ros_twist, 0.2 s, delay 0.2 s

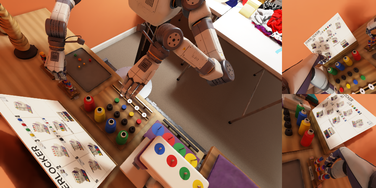R 630 -35 892, 0 0 -100, 77 64 0, 4, tips 15 36 125, 24 56 126, 6 56 125, -10 42 58, -22 41 52. L 500 291 1073, 0 0 -100, -100 0 0, 96, tips 15 12 123, 21 -106 124, 4 -106 125, -13 -107 122, -28 -104 102. Base. Camera 790 448 1550, -50 -19 -85, -65 73 22

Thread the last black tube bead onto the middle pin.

right_twist: {linear: {x: 0.000, y: 0.000, z: 0.000}, angular: {x: 0.00, y: 0.00, z: 0.00}}
right_gripper: {position: 0.000}
right_thumb: {thumb_x: 0.000, thumb_y: 0.000, thumb_z: 0.000}
right_index: {index_x: 0.000, index_y: 0.000, index_z: 0.000}
right_middle: {middle_x: 0.000, middle_y: 0.000, middle_z: 0.000}
right_ring: {ring_x: 0.000, ring_y: 0.000, ring_z: 0.000}
right_little: {little_x: 0.000, little_y: 0.000, little_z: 0.000}
left_twist: {linear: {x: 0.000, y: 0.000, z: 0.000}, angular: {x: 0.00, y: 0.00, z: 0.00}}
left_gripper: {position: 0.096}
left_thumb: {thumb_x: 0.000, thumb_y: 0.000, thumb_z: 0.000}
left_index: {index_x: 0.000, index_y: 0.000, index_z: 0.000}
left_middle: {middle_x: 0.000, middle_y: 0.000, middle_z: 0.000}
left_ring: {ring_x: 0.000, ring_y: 0.000, ring_z: 0.000}
left_little: {little_x: 0.000, little_y: 0.000, little_z: 0.000}
cmd_vel: {linear: {x: 0.000, y: 0.000}, angular: {z: 0.00}}
